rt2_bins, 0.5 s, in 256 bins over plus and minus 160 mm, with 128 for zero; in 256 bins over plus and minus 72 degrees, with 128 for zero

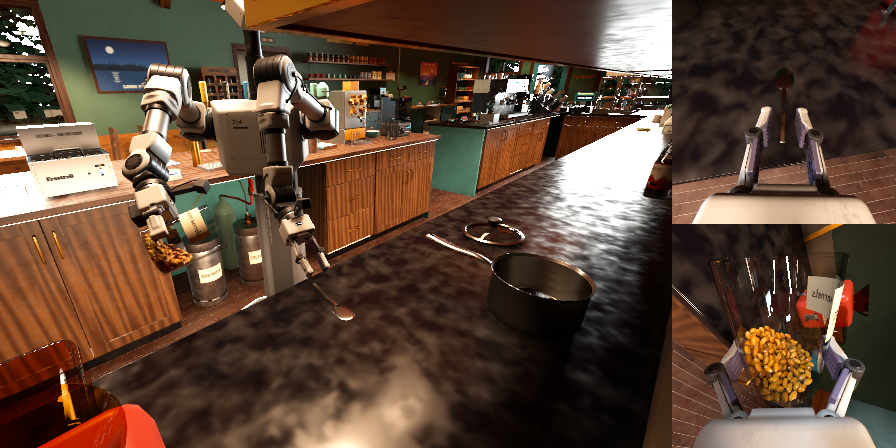R 818 25 176, 70 52 -50, 55 6 83, 88. L 671 265 58, 67 48 -56, 58 -82 0, 30. Camera 1312 348 434, -92 -5 -39, -5 100 -2

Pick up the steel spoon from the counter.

0 128 128 128 128 128 128 48 141 136 106 128 127 128 174
